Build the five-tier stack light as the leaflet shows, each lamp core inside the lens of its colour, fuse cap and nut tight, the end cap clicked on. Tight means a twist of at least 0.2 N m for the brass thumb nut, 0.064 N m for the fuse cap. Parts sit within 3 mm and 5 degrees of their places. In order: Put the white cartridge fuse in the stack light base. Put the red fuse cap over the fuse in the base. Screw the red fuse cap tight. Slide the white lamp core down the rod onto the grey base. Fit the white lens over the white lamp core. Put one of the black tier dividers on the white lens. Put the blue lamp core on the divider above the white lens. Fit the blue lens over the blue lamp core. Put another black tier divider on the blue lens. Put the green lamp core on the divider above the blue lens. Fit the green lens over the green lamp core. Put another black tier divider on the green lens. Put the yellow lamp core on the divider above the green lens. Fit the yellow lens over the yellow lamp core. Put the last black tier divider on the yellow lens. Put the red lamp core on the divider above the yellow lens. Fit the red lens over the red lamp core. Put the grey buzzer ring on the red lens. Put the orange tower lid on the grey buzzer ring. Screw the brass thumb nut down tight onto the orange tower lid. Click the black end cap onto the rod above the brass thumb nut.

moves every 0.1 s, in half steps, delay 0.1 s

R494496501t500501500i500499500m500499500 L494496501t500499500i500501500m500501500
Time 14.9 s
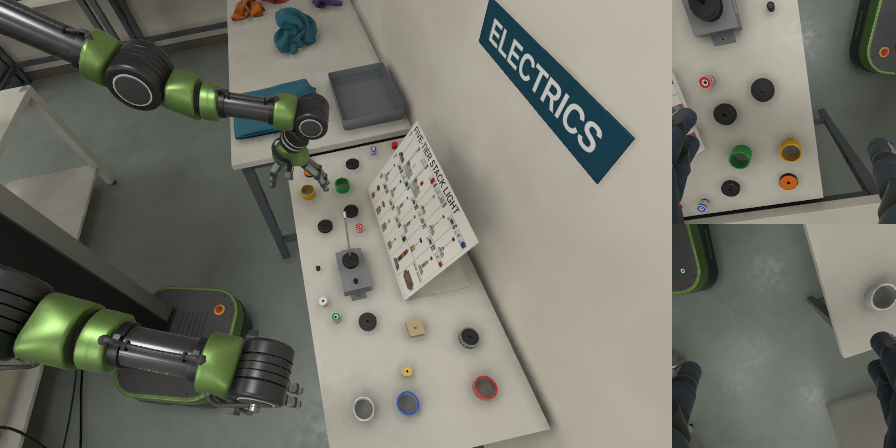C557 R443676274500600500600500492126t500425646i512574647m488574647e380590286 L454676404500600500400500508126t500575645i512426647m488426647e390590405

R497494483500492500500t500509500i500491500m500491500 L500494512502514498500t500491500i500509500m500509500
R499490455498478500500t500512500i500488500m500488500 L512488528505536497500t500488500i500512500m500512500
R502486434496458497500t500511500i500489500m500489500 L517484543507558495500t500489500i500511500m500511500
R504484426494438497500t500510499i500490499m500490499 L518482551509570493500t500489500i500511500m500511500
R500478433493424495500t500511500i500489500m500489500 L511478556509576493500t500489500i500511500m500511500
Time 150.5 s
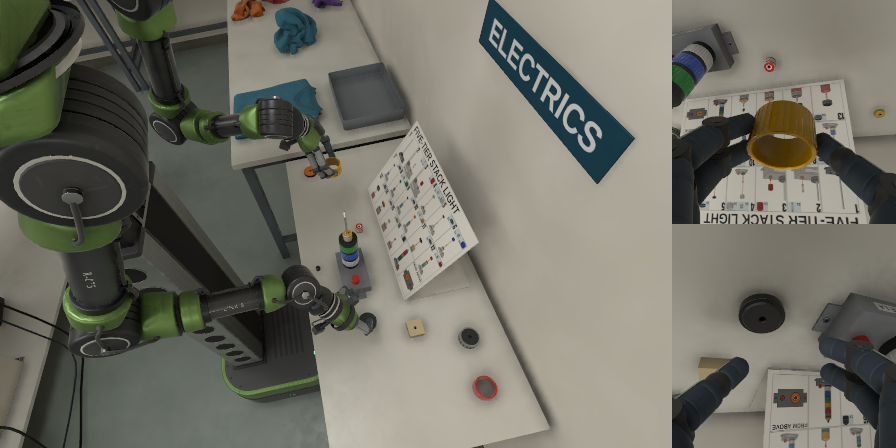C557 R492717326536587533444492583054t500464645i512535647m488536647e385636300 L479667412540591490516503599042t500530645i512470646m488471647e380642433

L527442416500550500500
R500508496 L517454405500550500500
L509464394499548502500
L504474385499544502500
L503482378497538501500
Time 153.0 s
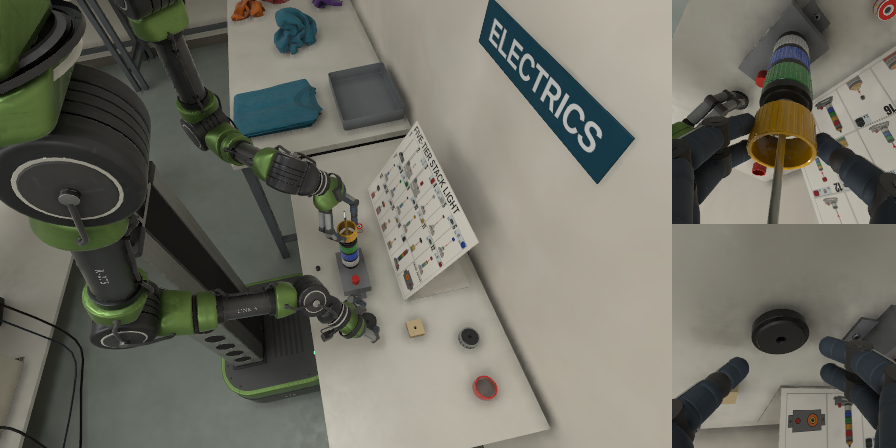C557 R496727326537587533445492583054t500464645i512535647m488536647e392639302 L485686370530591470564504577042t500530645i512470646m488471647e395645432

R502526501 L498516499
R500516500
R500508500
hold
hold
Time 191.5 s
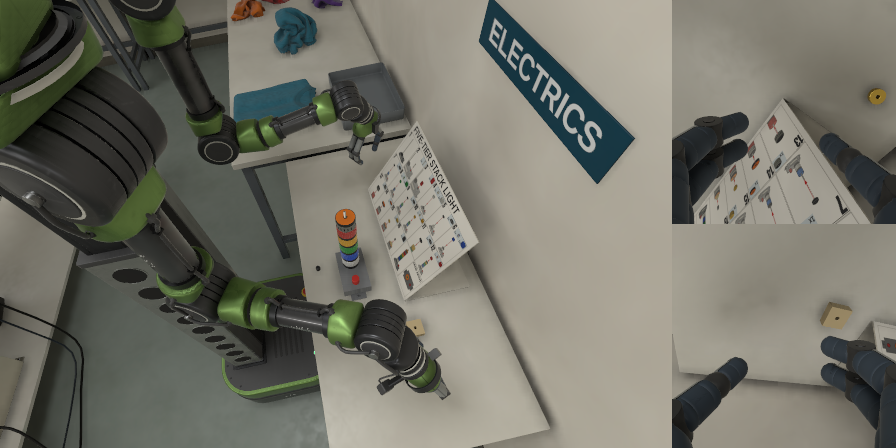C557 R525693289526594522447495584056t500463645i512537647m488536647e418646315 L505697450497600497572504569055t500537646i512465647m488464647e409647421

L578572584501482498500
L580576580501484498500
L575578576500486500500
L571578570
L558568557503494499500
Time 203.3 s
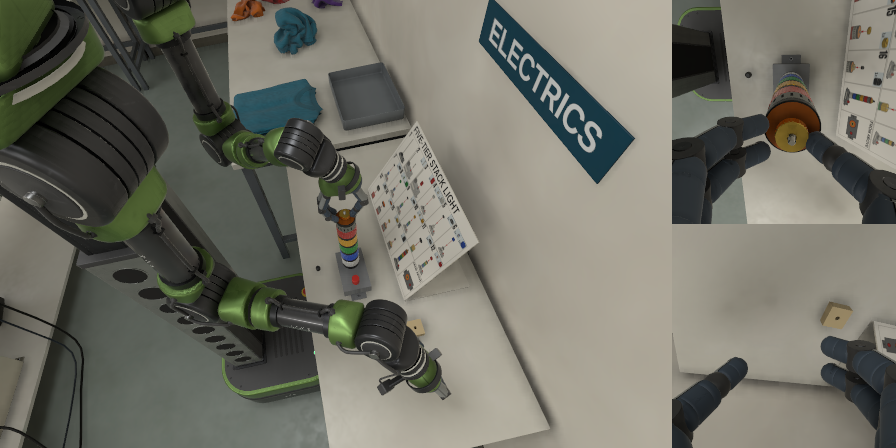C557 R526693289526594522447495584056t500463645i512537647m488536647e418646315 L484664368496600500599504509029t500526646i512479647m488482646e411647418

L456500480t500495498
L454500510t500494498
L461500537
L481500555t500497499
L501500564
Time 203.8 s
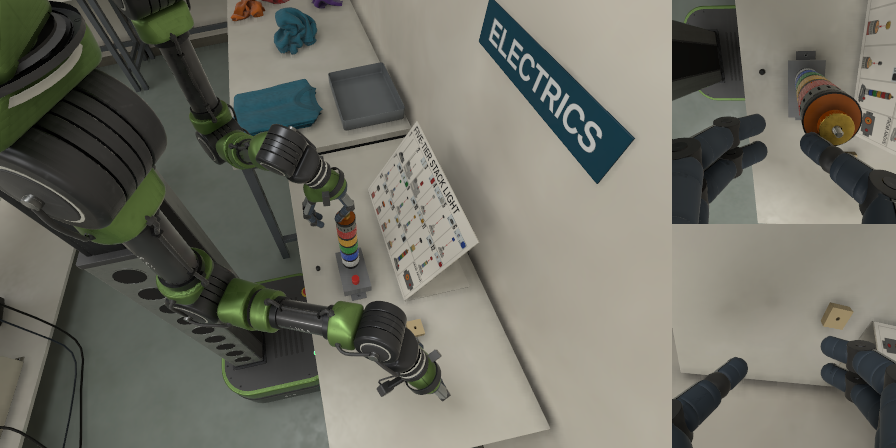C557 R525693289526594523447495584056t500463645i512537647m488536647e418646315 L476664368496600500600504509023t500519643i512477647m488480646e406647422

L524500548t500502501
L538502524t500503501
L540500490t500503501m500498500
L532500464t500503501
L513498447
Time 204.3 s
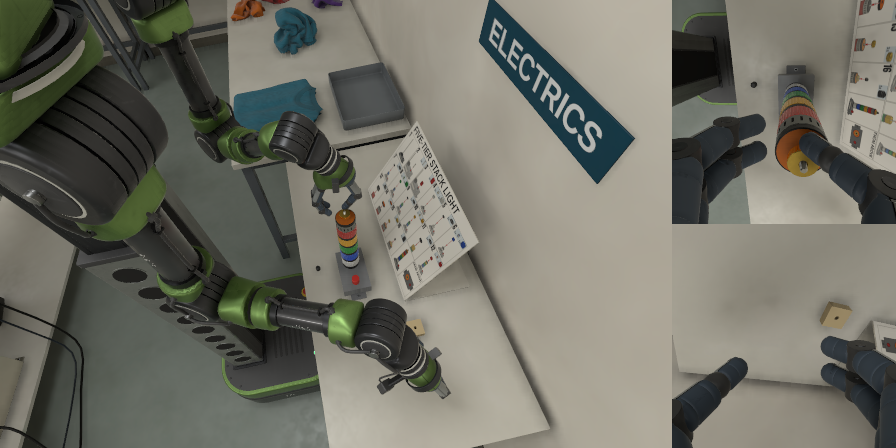C557 R526693290526594522447495584056t500463645i512537647m488536647e418646315 L482665374495600500599505510026t500522644i512477647m488479646e407647421

L492498437500502500500t500500501
L470498451
L456500476t500494499
L454500510t500494499
L463500538
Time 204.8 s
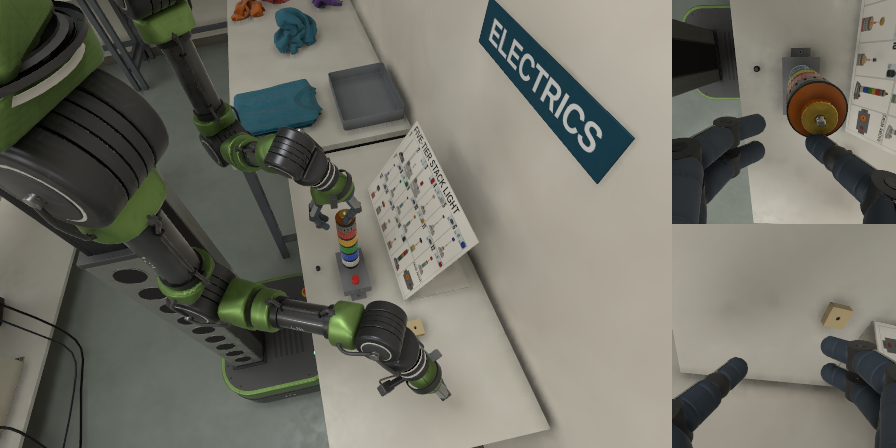C557 R525693289526594523447495584056t500463645i512537647m488536647e418646315 L478665364496600500600504509029t500524646i512477647m488478646e409647419

L481500555t500497499
L502502563
L524502548t500503501
L538502524t500505501
L540500490t500504501
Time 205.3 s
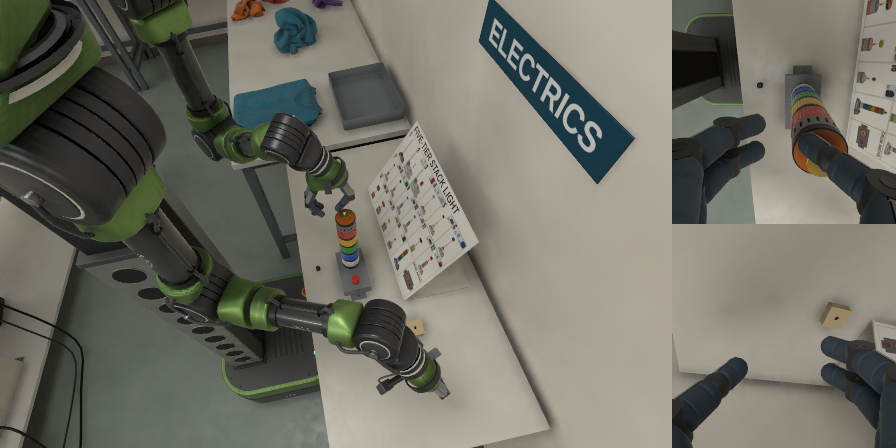C557 R525693290526594522447495584056t500463645i512537647m488536647e418646315 L479665374495600500599505509026t500521645i512477647m488478646e405647422

L532498464
L513498447t500503501
L493498438
L470500451
L456498476t500495499
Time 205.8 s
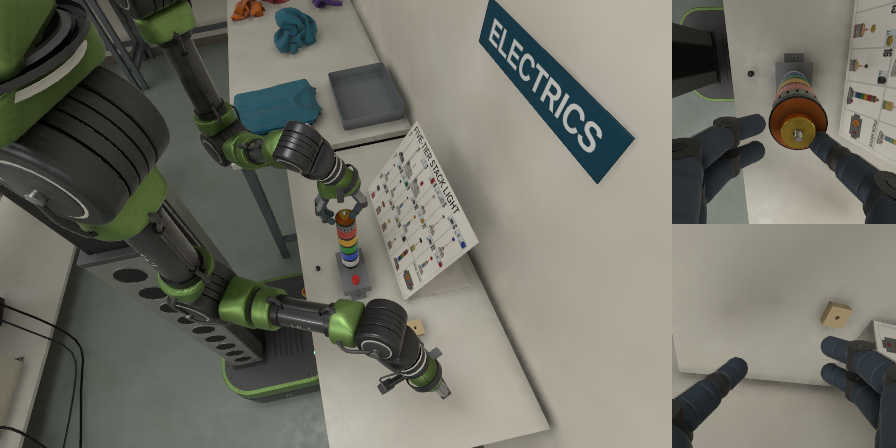C557 R526693289526594522447495584056t500463645i512537647m488536647e418646315 L482665365495600500599505509032t500527646i512477647m488478646e411647417

L454498510t500495498
L463498538t500496499
L481502557t500497499
L502502563
L524502548t500503501
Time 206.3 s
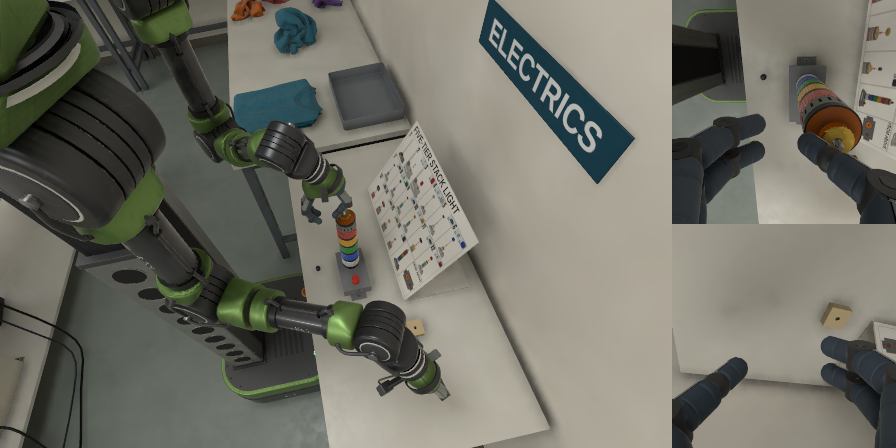C557 R525693289526594522447495584056t500463645i512537647m488536647e418646315 L476665371496600500600504509024t500519644i512477647m488478646e405647423

L539502525t500504501
L540500490t500504501
L532498464
L513498447t500503501
L493498438
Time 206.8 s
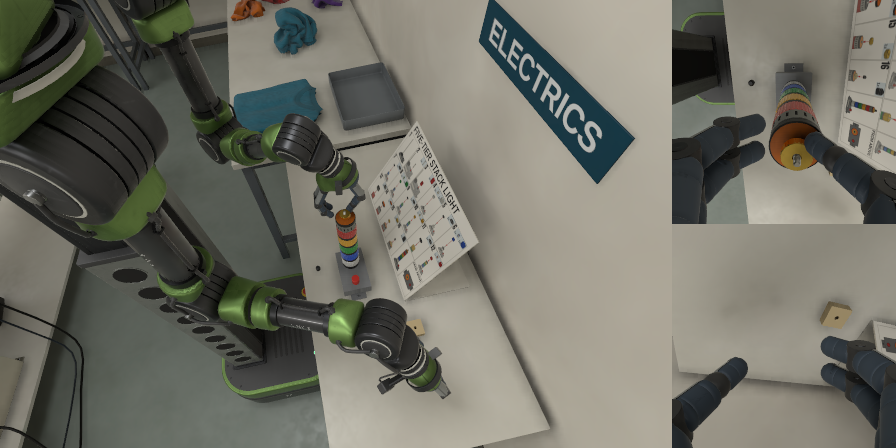C557 R526693290526594522447495584056t500463645i512537647m488536647e419646315 L483665370495600500599505509033t500527646i512477647m488478646e410647419

L470500451
L456500476t500495499
L454500510t500495499
L463498538t500496499
L482500558t500497499
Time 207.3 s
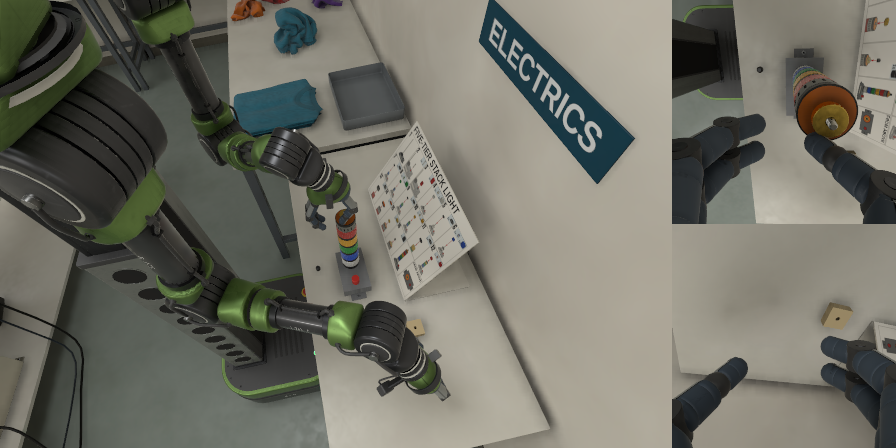C557 R525693289526594523447495584056t500463645i512537647m488536647e418646315 L476665365496600500600504508027t500521645i512477647m488478646e408647420

L502502563
L524502548t500503501
L538502524t500505502
L540500490t500505502
L533498467
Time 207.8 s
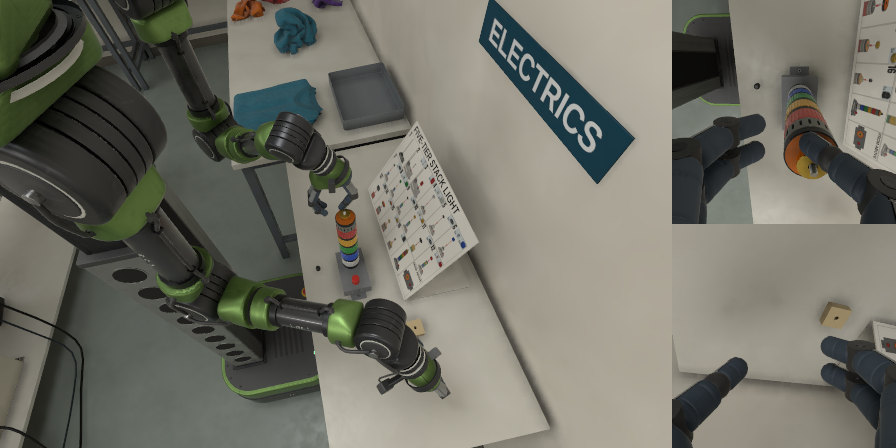C557 R525693290526594522447495584056t500463645i512537647m488536647e418646315 L480665374495600500599505509026t500521645i512477647m488478646e405647422

L520498465t500503501
hold
Lt500498499
Lt500497499
hold
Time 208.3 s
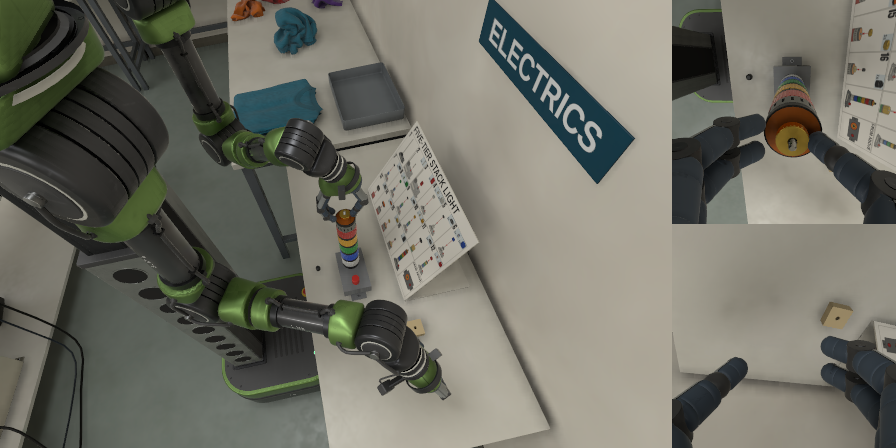C557 R526693289526594522447495584056t500463645i512537647m488536647e418646315 L484665369495600500599505509032t500527646i512477647m488478646e410647418

Lt500495499
L493500490t500495498
L486498472t500494498
L474498462t500494498
L460498471t500493498
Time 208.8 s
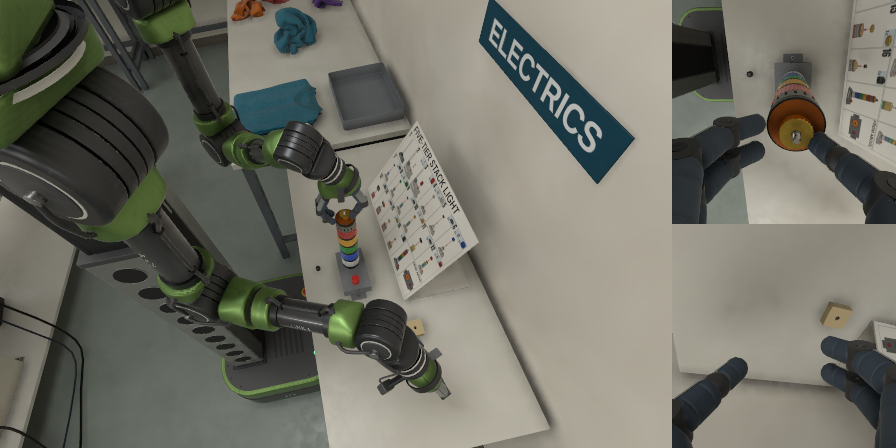C557 R526693289526594522447495584056t500463645i512537647m488536647e418646315 L483665366496600500599504509032t500527646i512477647m488478646e411647417

L454500494t500492498
L456500524t500493499
L471500548
L492500560t500499500
L513500552t500502501
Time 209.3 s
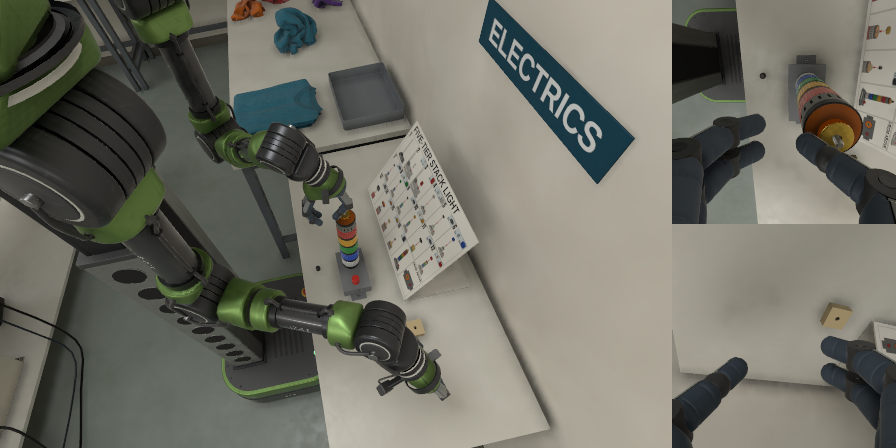C557 R525693289526594522447495584056t500463645i512537647m488536647e418646315 L476665370496600500600504509022t500517644i512477647m488478646e405647422

L531500534t500504501
L538500504t500505501
L535500476t500505501m500499500
L523498455t500505501
L504498438t500504501
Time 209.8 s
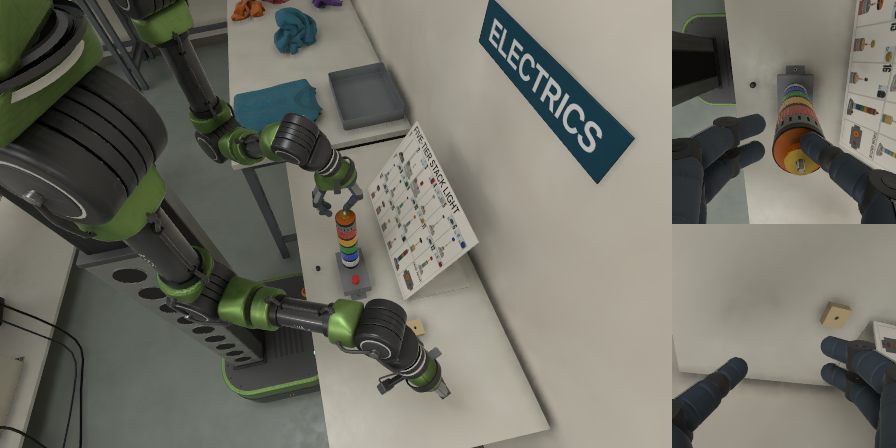C557 R526693290526594522447495584056t500463645i512537647m488536647e419646315 L483665372495600500599505510032t500526646i512477647m488478646e409647419

L483500442
L461500460t500496500
L453500492t500495499
L456498524t500495499
L471500548t500496499
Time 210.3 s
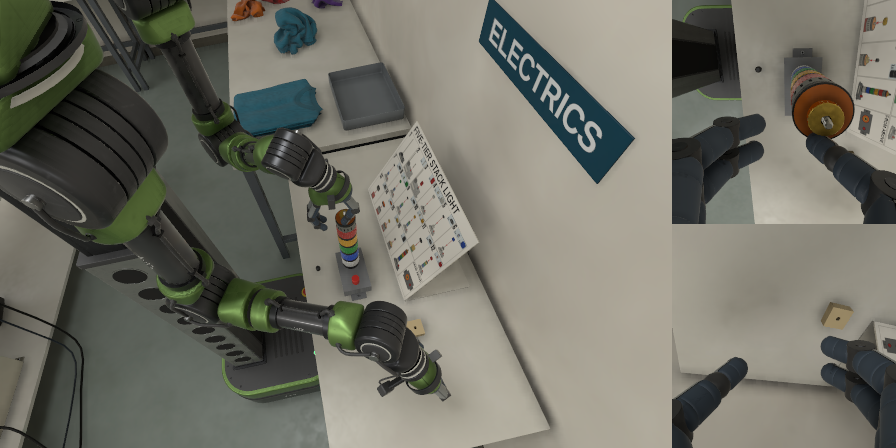C557 R525693289526594523447495584056t500463645i512537647m488536647e418646315 L477665365496600500600504509030t500524645i512477647m488477646e408647419

L493500563
L516502558
L534502537t500504502
L541502508t500505502
L538500475t500505501
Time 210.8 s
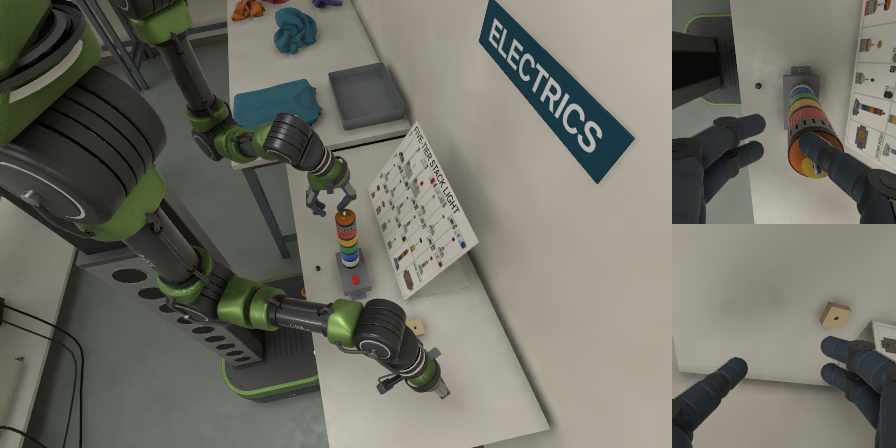C557 R525693290526594522447495584056t500463645i512537647m488536647e418646315 L480665374495600500599505509027t500522645i512477647m488477646e406647422

L523498454
L503498440t500503500
L481498445
L461498465t500496499
L454498494t500495499
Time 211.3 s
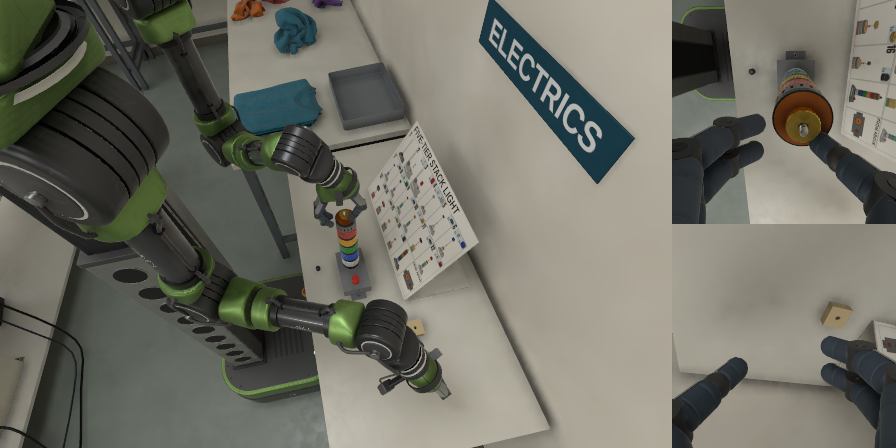C557 R526693289526594522447495584056t500463645i512537647m488536647e418646315 L481665364496600500599504509033t500528646i512477647m488477646e411647417

L458500525t500495499
L472500547
L491500564t500497500
L513500559
L533502539t500505502
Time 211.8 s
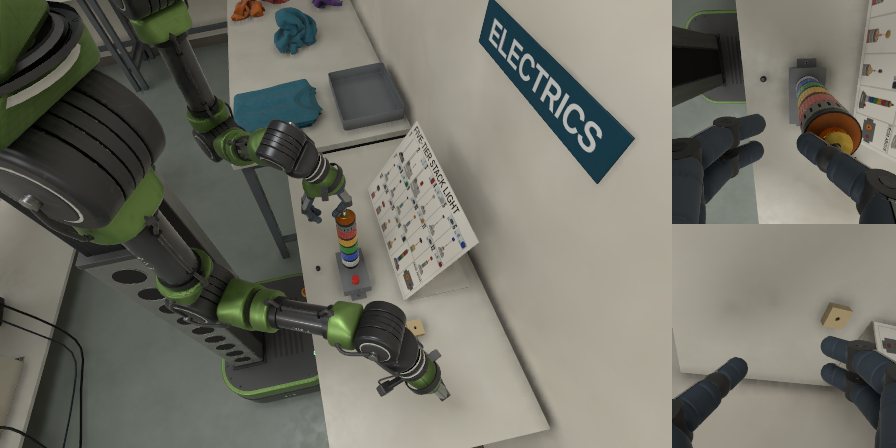C557 R525693289526594523447495584056t500463645i512537647m488536647e418646315 L476665371496600500600504508024t500519644i512477647m488477646e405647422

L541502508t500505501
L539500476
L527498464t500504500
L514498469
Lt500499500
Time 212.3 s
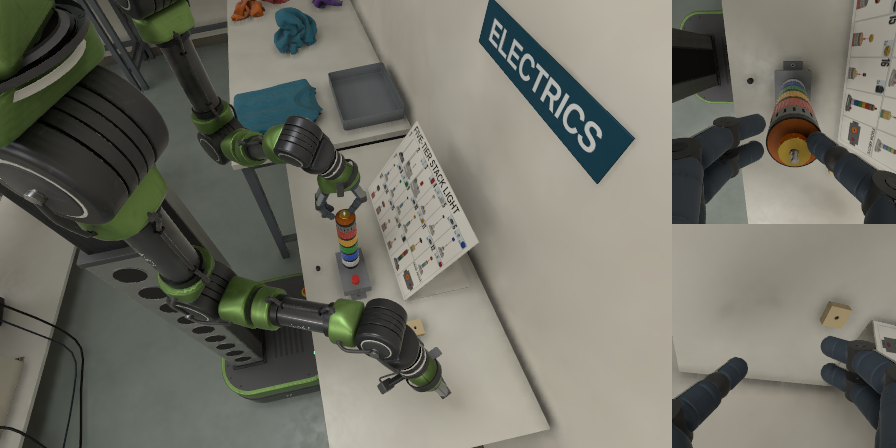C557 R526693290526594522447495584056t500463645i512537647m488536647e418646315 L484665370495600500599505509033t500527646i512477647m488477646e410647419

hold
Lt500497500
Lt500496499
L496498498t500495499
L491498481t500494499
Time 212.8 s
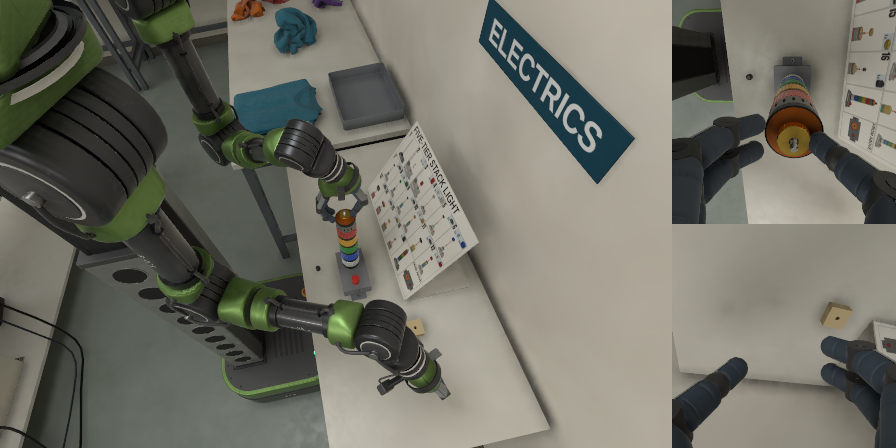C557 R526693289526594522447495584056t500463645i512537647m488536647e418646315 L484665369496600500599504509033t500527646i512477647m488477646e410647418

L482498463t500494499
L467500465
L456500480t500493498
L456500511t500493498
L463500538
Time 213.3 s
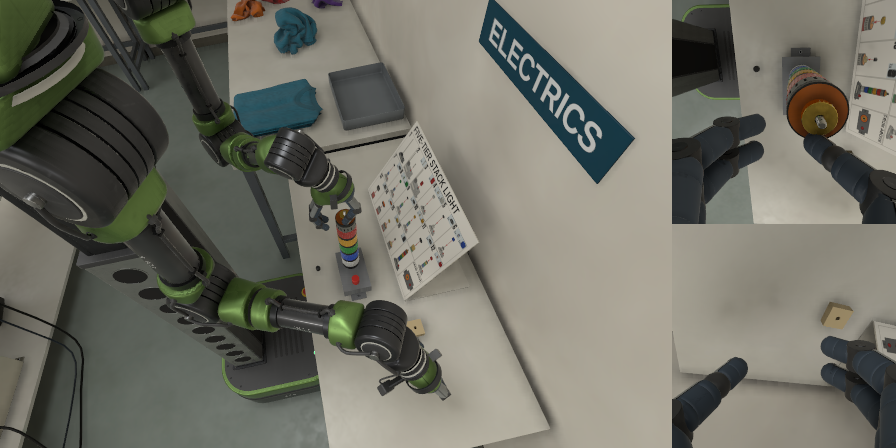C557 R526693289526594522447495584056t500463645i512537647m488536647e418646315 L479665364496600500600504509028t500523645i512477647m488477646e410647418

L481500555t500499500
L500500562
L523500546t500504501
L538500522t500505501
L540500490t500504501
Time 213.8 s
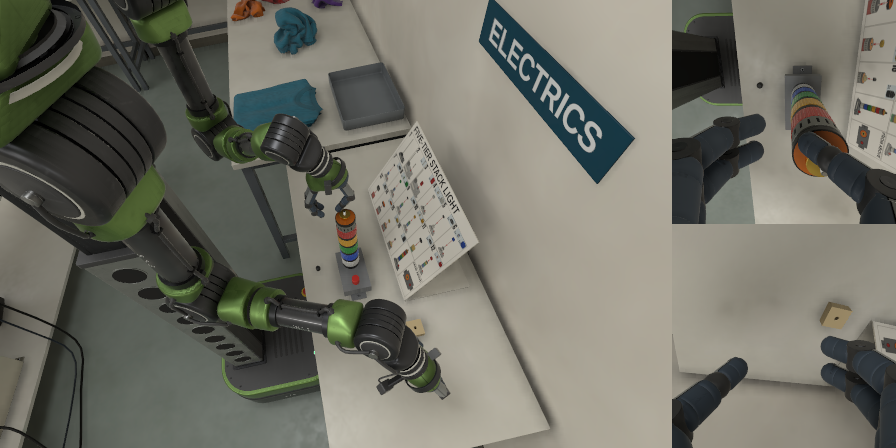C557 R525693290526594522447495584056t500463645i512537647m488536647e418646315 L479665374495600500599505509026t500520644i512477647m488477646e405647423

L532498464t500504501
L513498447t500504501
L493498438
L470498451t500497500
L456500476t500495499
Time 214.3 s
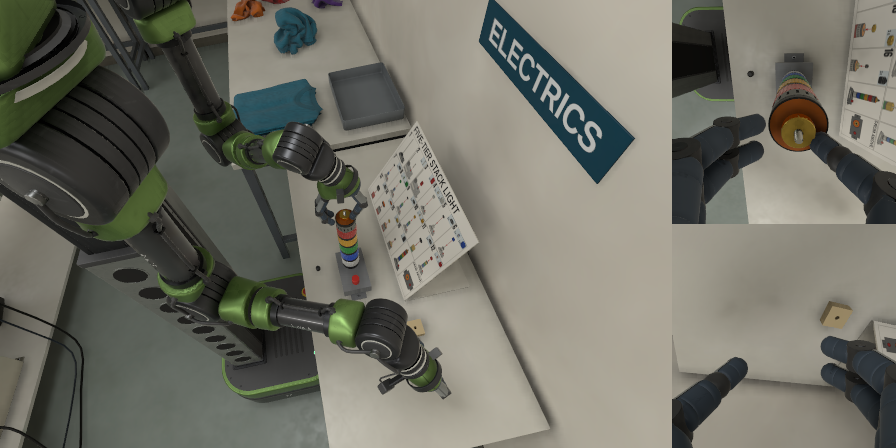C557 R526693289526594522447495584056t500463645i512537647m488536647e418646315 L482665365495600500599505509034t500528646i512477647m488477646e411647417

L456500511t500495499
L463500538t500496499
L481500555t500497500
L501500564
L526500549t500503501
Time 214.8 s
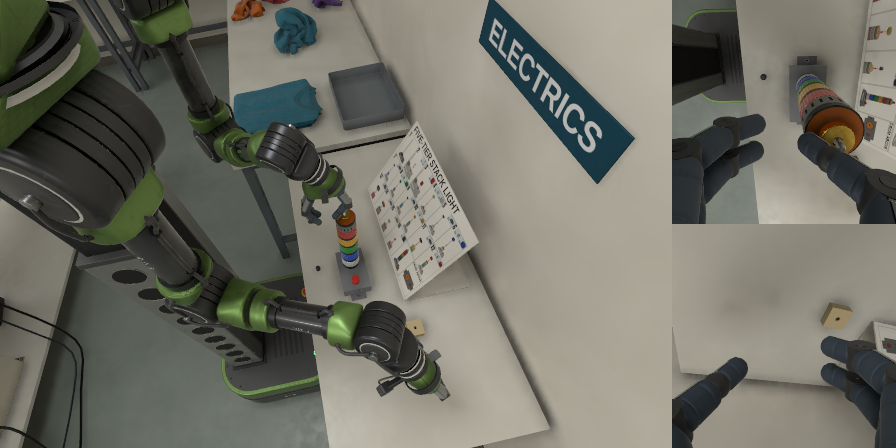C557 R525693289526594522447495584056t500463645i512537647m488536647e418646315 L476665371496600500600504508024t500519644i512477647m488477646e405647423

L539500525t500505501
L540500490t500505501
L532498464
L513498447t500503501
L497498439498498499500
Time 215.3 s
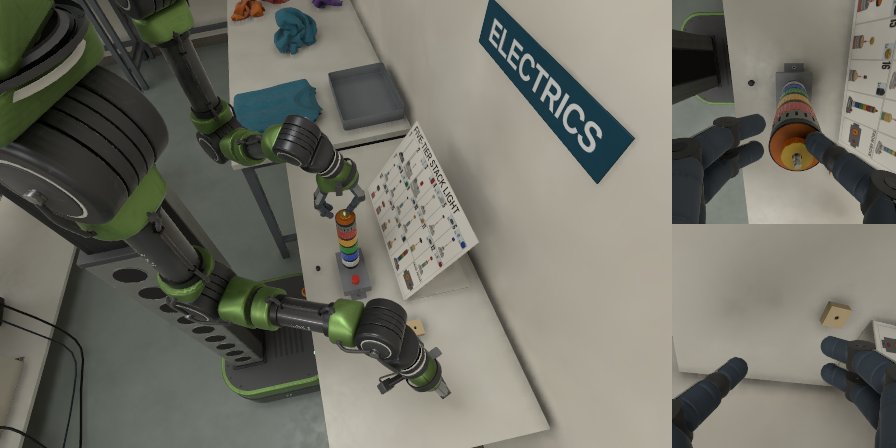C557 R526693290526594522447495584056t500463645i512537647m488536647e419646315 L483665371495600500599505509033t500527646i512477647m488477646e408647420

L499500453500478500500t500497499
L512500479500456500500t500495499
L521498507500438500500
L520498529498432499500
L508500535500430500500
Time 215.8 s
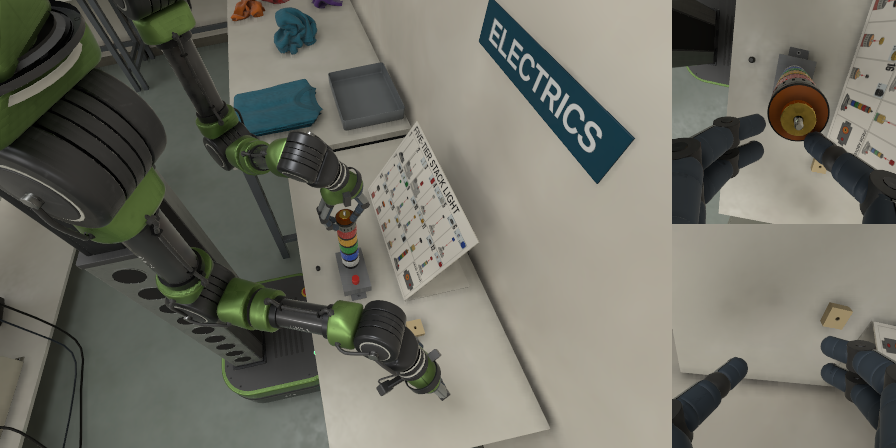C557 R525693289526594522447495584056t500463645i512537647m488536647e418646315 L486665366496600498592505540030t500524646i512477647m488477646e415646413

L497502530500434500500
L492500518501454498500
hold
hold
hold
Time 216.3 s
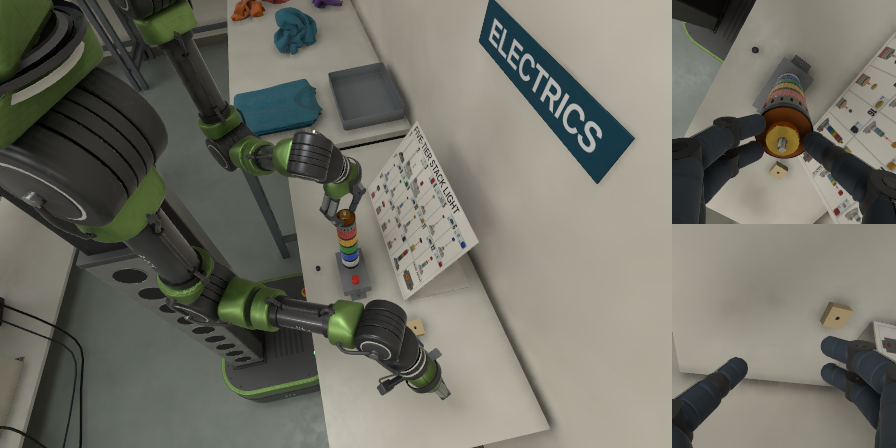C557 R525693289526594522447495584056t500463645i512537647m488536647e418646315 L486666370497600497575504566029t500524646i512477647m488477646e416646412

hold
Lt500495500i500504500m500503501
L497500501499502502500i500505500m500504501
L497500501499504502500t500495500i500505500
L497502501500506500500t500501500i500505500m500505500
L497502501500506500500i500505500m500506500
